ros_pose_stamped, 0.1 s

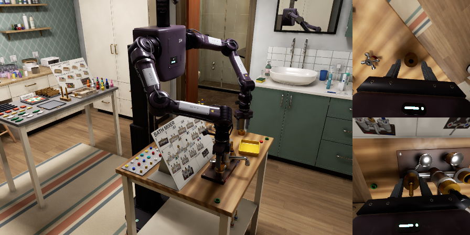R 491 -186 89, 0 0 -100, -5 100 0, 40. L 431 340 50, 0 0 -100, 72 69 -1, 56. Base. Camera 888 -1249 814, -48 79 -40, 86 52 -1
right_pose: {position: {x: 0.4914, y: -0.1858, z: 0.0887}, orientation: {x: 0.027, y: -1.000, z: 0.000, w: 0.000}}
right_gripper: {position: 0.0402}
left_pose: {position: {x: 0.4314, y: 0.3397, z: 0.0502}, orientation: {x: -0.392, y: -0.920, z: 0.002, w: 0.001}}
left_gripper: {position: 0.0559}
base: {forward: 0.0000, left: 0.0000, turn_left: 0.000}

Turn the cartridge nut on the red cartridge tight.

right_pose: {position: {x: 0.4927, y: -0.1861, z: 0.0889}, orientation: {x: -0.090, y: -0.996, z: 0.001, w: 0.001}}
right_gripper: {position: 0.0532}
left_pose: {position: {x: 0.4315, y: 0.3397, z: 0.0500}, orientation: {x: -0.392, y: -0.920, z: 0.002, w: 0.001}}
base: {forward: 0.0002, left: 0.0000, turn_left: 0.000}
